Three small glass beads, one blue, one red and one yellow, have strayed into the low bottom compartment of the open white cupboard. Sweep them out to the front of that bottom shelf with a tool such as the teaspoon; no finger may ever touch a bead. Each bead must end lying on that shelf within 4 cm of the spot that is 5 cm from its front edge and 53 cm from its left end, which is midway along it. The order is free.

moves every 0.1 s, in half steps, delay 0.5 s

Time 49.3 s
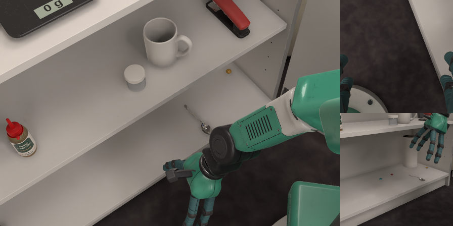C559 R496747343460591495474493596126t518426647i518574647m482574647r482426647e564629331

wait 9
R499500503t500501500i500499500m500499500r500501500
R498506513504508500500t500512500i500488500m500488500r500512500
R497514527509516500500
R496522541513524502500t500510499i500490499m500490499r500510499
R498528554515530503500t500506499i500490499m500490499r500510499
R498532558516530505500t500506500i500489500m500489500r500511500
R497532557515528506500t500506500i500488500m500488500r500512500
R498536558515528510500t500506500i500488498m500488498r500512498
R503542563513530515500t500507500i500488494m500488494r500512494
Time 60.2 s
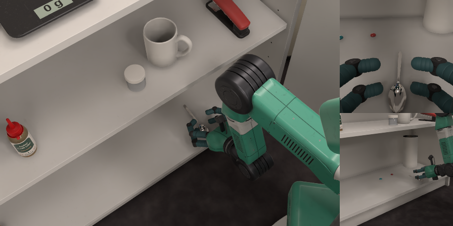C559 R508804424448539576583500556036t518474631i518526631m482526630r482474630e529706387

hold
R500500500
hold
hold
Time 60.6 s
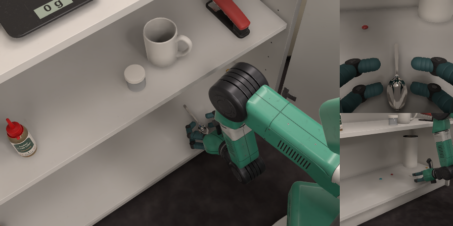C559 R509809425454542578586500551036t518474631i518526631m482526630r482474630e527709386

hold
hold
hold
R501500502
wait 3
Rt500507500i500495500m500495500r500505500
hold
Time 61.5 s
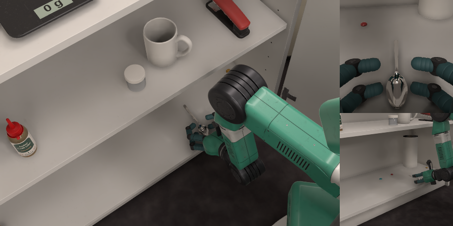C559 R508810425454542578586500551036t518474631i518526631m482526630r482474630e527710386

Ri500495500m500495500r500505500
Rt500502500i500495500m500496500r500505500
Rt500501500i500497500m500499500r500501500
Rt500497500i500499500
Rt500499499i500497498m500496498r500504498
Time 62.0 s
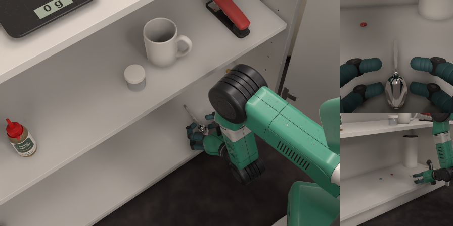C559 R509810425454542578586500551028t518479631i518523631m482523630r482477630e527710386

Ri500497498m500494498r500505498
Rt500503499i500496499m500493498r500507498
Ri500497499r500506498
hold
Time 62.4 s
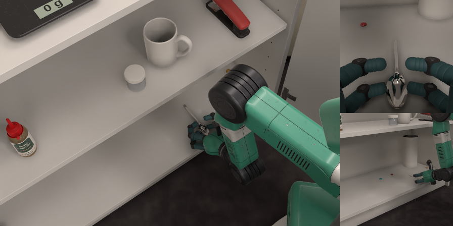C559 R509810425454542578586500551022t518480631i518519631m482521631r482479631e527710386

hold
hold
hold
R500486500504500503500
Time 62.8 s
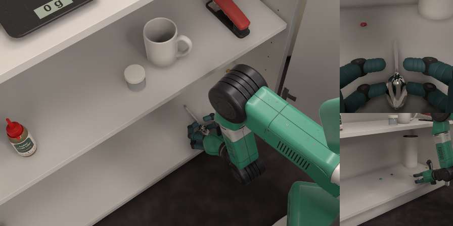C559 R509810425454542578586500551017t518481630i518515629m482520631r482480631e527710386

R502472499507500505500
R501466497510500506500
R501470497510500506500t500501500i500498500m500494498r500506498
R500482500t500500501i500504502m500502501r500498501
R500492500r500497502
hold
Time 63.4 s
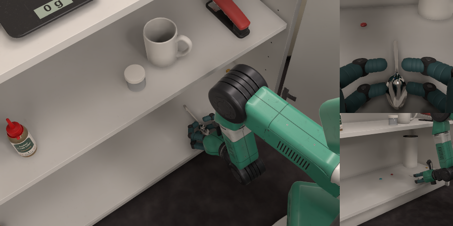C559 R509809425453540579586500551016t518482630i518514628m482520631r482480631e527709386

R500500500
hold
R500504500497500499500
R497508499494498497500
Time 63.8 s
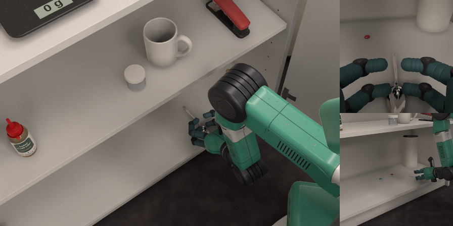C559 R509804425452534581586500551017t518482630i518515629m482515629r482484629e527708385

R496514497492496493500
R496518497490496494500
R499520498493496495500
R500518500496498497500
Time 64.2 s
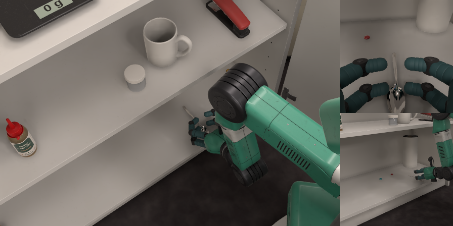C559 R509804425452535581586500551020t518482631i518518630m482517630r482482631e527708385

R500514500
hold
R500502500
hold
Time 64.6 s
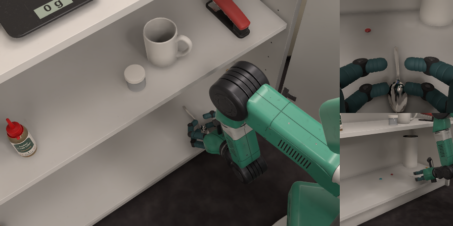C559 R508807424452541577585500553020t518482631i518518630m482517630r482482631e527707386

hold
R501488502500498500500t500506500i500495500m500495500r500505500
R504478503500496500500
R502480503t500505500r500505500
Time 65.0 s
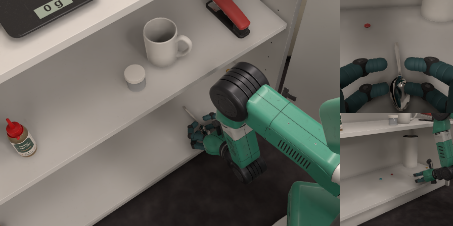C559 R508809424452542577585500553020t518482631i518518630m482517630r482482631e527709386

Rt500503500i500495500m500495500r500505500
Rt500503500i500495500m500495500r500505500
Rt500503500r500505500
Rt500503500i500495500m500495500r500505500
Rt500504500i500495500m500495500r500505500
Rt500504500
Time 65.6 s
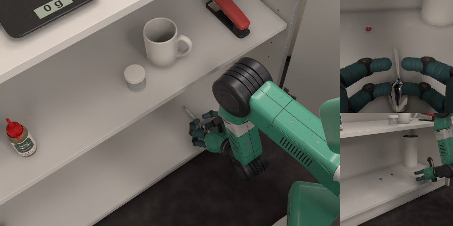C559 R508806425450542576584499555009t518488631i518513630m482513630r482487631e529705387

R502504499t500500499i500499499m500499499r500502498
R502512499t500502498i500496498m500496498r500505497
R500518500
R500520500
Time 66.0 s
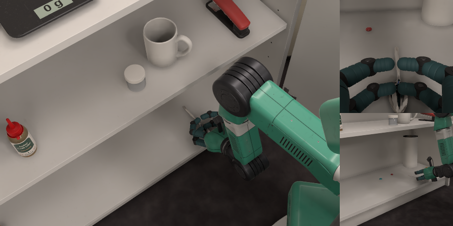C559 R508806425450542576584499555000t518492631i518508630m482507630r482493631e529705387

R500514500m500496498
R500512500
hold
Rr500503499
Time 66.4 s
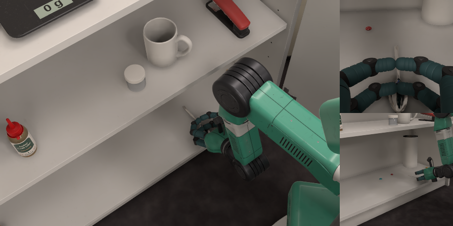C559 R509807425450542576584500555000t518493630i518506630m482507631r482494631e529708388

Rm500497499
hold
R502506499497500499500
R502502499
Rr500502499
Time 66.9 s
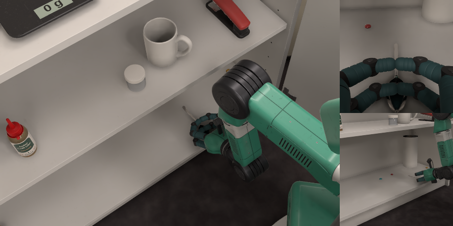C559 R508808425450542576584500555000t518493630i518506630m482507630r482495630e529708388

R500502500t500501499i500498498
Rm500498498
hold
Ri500498499
Rm500498499
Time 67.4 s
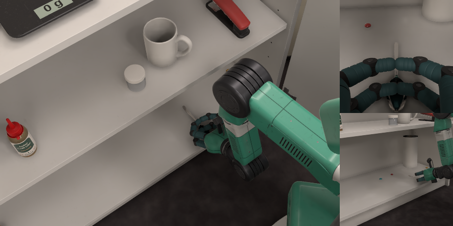C559 R508808425450543576584500555000t518493630i518506630m482507630r482494631e529707388

Rt500500499i500500499m500500499r500500499
Rt500492502i500508501m500509501r500491501
Rt500484501i500518501m500518501r500481501
Rt500482502i500519501m500520501r500479501
R500504500500498500500m500518501r500481501
R500500500m500509500r500490500
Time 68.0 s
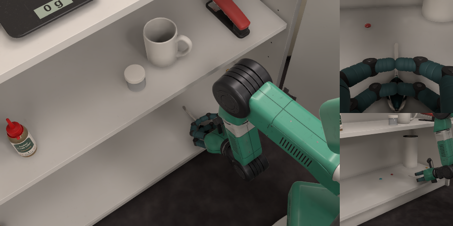C559 R508808425450543576584500555000t518493630i518506630m482507630r482494630e529707388

Rt500499500m500502500r500498500
Rt500500499m500498500
Rt500501498r500502500
hold
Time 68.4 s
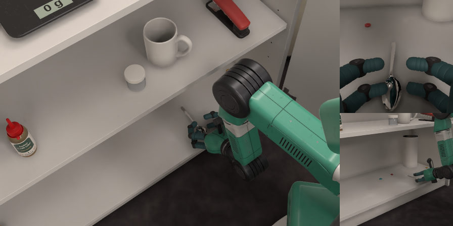C559 R508809425450543575583500555033t518474632i518524631m482526630r482475631e529708388

Rr500502500
Rr500501500
hold
hold
R491492496500502500500
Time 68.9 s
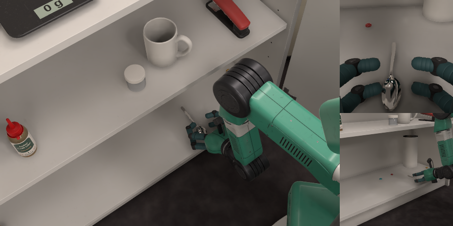C559 R508808425450543575583500556036t518474630i518526631m482527630r482474631e529708388

R481484490500506500500
R473486485500508500500
R475500484500508500500
R482510489
R493514495
R498510501
hold
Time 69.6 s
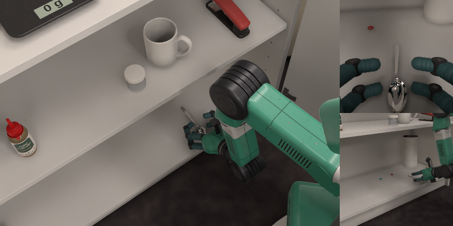C559 R505806423452543577585500553036t518474630i518526631m482527630r482474631e526705384

hold
hold
hold
R512494505500496500500
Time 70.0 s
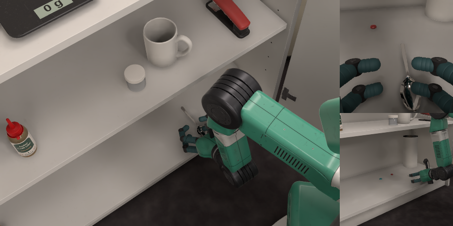C559 R503808422454542578586500551036t518474630i518526631m482527630r482474631e523707381

R521490509500492500500
R523496512500492500500
R518506508500494500500
R512508505
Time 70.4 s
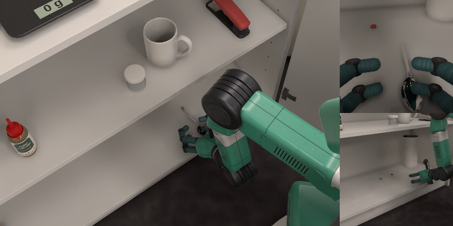C559 R503809422454543578586500551036t518474630i518526631m482527630r482474631e523707381

hold
hold
hold
R498508501
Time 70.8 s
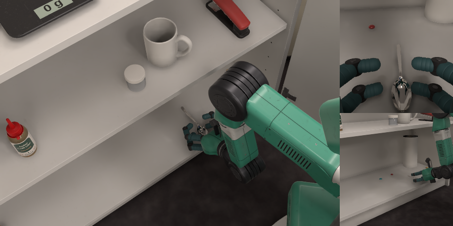C559 R507808424450543575583500555036t518474630i518526631m482527630r482474631e528707386

R497516502
R498514501
hold
hold
Rt500504501i500496500m500496501r500504500
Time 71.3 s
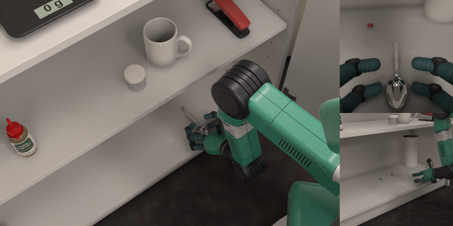C559 R507809424450542575583500556036t518474630i518526631m482527630r482474631e528708387

Rt500502500i500496499m500497500r500504499
Rt500503500i500497500m500496500r500503500
Rt500500499i500497499m500497499r500503499
Rt500501500i500499500m500499500r500501500
Ri500497499m500497499r500503499
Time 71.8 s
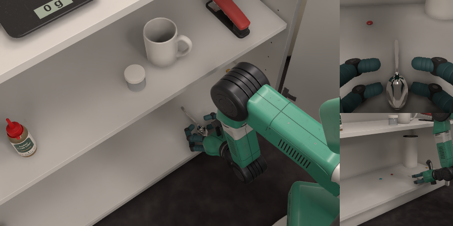C559 R507811424450542575583500556036t518474630i518526631m482527630r482474631e528710387

Rt500499500i500500501m500500501r500500501
Rt500501500
Rm500501500
Ri500501500
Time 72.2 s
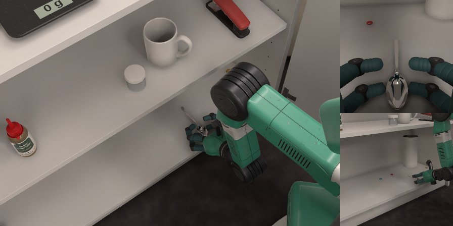C559 R507811424450542575583500556029t518477630i518522630m482522630r482478630e528710387

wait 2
Rt500501500i500498499m500498500r500502499
Rt500503499i500494498m500495498r500505498
Rr500505498
Rr500505498
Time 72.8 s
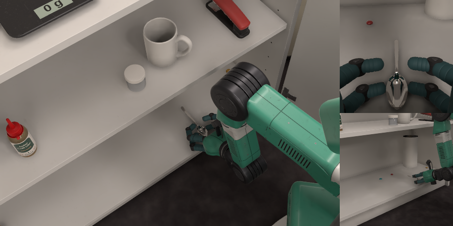C559 R507811424450542575583500556028t518478630i518522631m482523630r482478631e528710387

Rt500501500m500496499
Rt500501500
hold
hold
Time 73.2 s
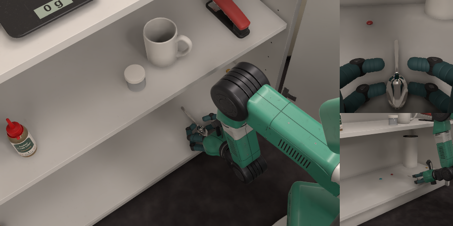C559 R507811424450542575583500556023t518480630i518519630m482521630r482480630e528710387

hold
hold
hold
hold
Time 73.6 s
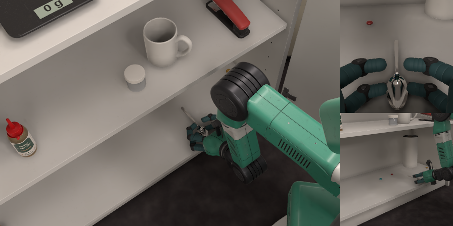C559 R507811424450542575583500556019t518481630i518517629m482521630r482480630e528710387

R499486498505500504500
R501472497510500506500
R501466497511500508500
R502472499510500506500
R500482500
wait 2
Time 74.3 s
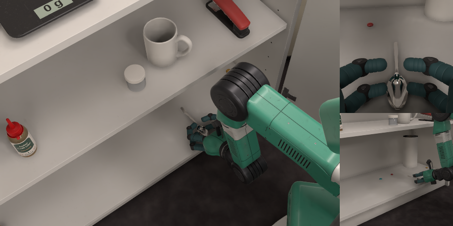C559 R507808424449539577583500556019t518482630i518517629m482521630r482480630e528709387

hold
R482500505500492500500
R464500509500484500500
R446498514500474500500
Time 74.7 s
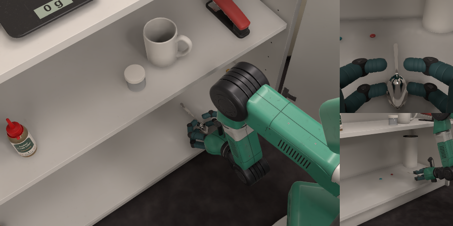C559 R507804424448534578583500556019t518482630i518517629m482521630r482480630e528708386

R435498516498468501500
R427498518498462501500
R425500517500462500500
R425498517500460500500
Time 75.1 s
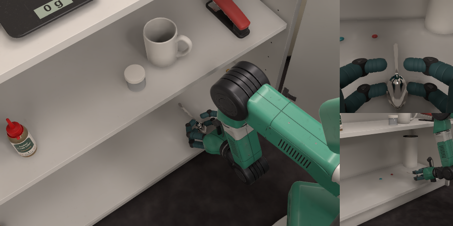C559 R504804425444534575580500560019t518482629i518516629m482521630r482480630e528708387

R425498517500460500500
R432498518500464500500
R437500515500468500500
R451500511500474500500
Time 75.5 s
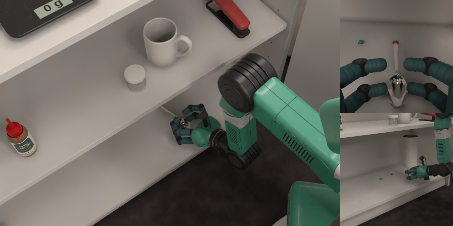C559 R489804428428534560564500577019t518482629i518516629m482521630r482480630e533706391

R465500508500480500500
R481498504
hold
hold
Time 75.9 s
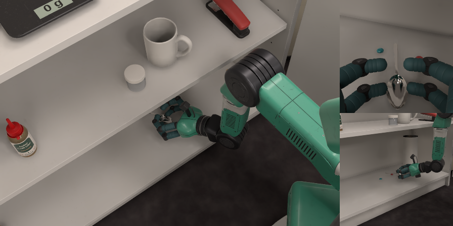C559 R474803430415534541543500590019t518482629i518516629m482521630r482480630e536708395

hold
R497510502496500493500
R492518502495502487500
R492520502494502485500
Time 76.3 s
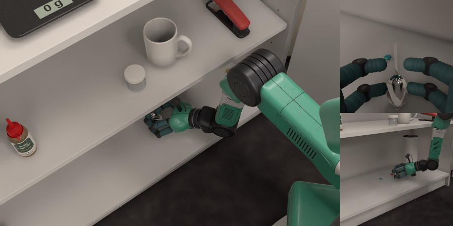C559 R469803431412534533535500594019t518482629i518516629m482521630r482480630e537709395

R495520498494500485500
R491516484496494489500
R486510467498488492500
R484506456500482496500
R485502453499478498500
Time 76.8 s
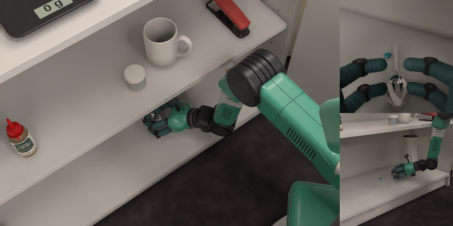C559 R468806431414539533535500594019t518482629i518516629m482521630r482480630e536708394

R487500452500476500500
R488498454500474500500
R490500450500474500500
R493500447500474500500
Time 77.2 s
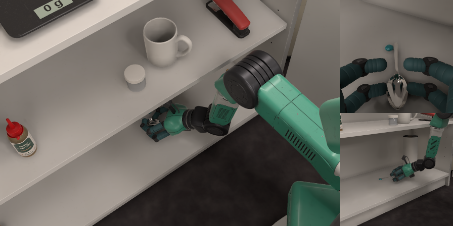C559 R466809427416546527530500595019t518482629i518516629m482521630r482480630e534707393

R495500438500476500500
R495500434500480500500
R497500430500484500500
R503500432500488500500
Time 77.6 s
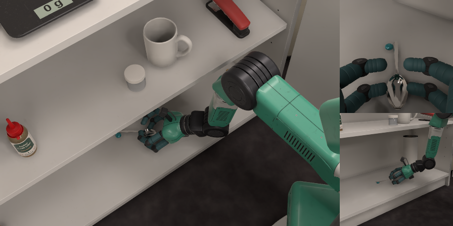C559 R464809417412547512514500599019t518482629i518516629m482521630r482480630e534707392

R504500429498490501500
R503500432
R503500441500496500500
R503500452
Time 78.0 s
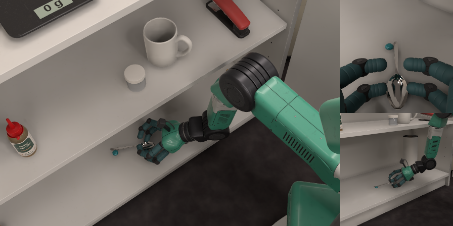C559 R462809404412547499499499600019t518482629i518516629m482521630r482480630e531706390

R502500471
hold
hold
hold
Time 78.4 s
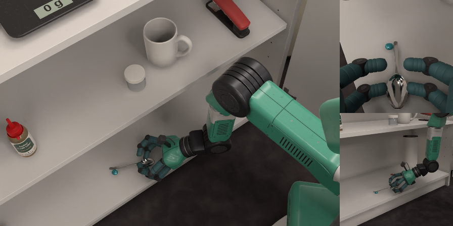C559 R463809390412547494493500600019t518482629i518516629m482521630r482480630e527705385

R501488506498500505500
R502476512498500513500
R504472516497500520500
R510476522498504522500
